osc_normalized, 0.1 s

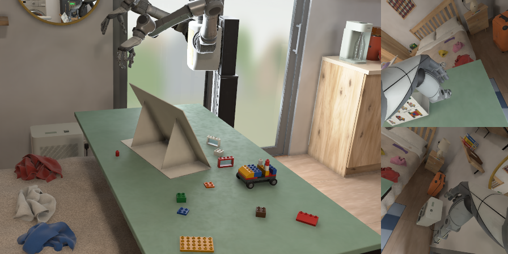R 610 165 369, -1 1 -100, 100 0 -1, 104, tips 9 -10 133, 25 112 135, 6 113 135, -11 113 131. L 549 565 267, 0 1 -100, -82 -57 0, 27, tips 15 -29 134, 25 -72 135, 7 -72 135, -11 -44 71. Base. Camera 584 2746 749, -16 -92 -34, -99 15 6

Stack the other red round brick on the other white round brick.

[-0.011, 0.020, 0.002, -0.005, -0.006, 0.000, -1.00, 0.000, 0.000, 0.000, 0.000, 0.000, 0.000, 0.000, 0.000, 0.000, 0.000, 0.000, 0.000, -0.008, 0.019, -0.006, -0.005, -0.003, 0.001, 0.48, 0.000, 0.000, 0.000, 0.000, 0.000, 0.000, 0.000, 0.000, 0.000, 0.000, 0.000, 0.000, 0.159, 0.022, 0.011]
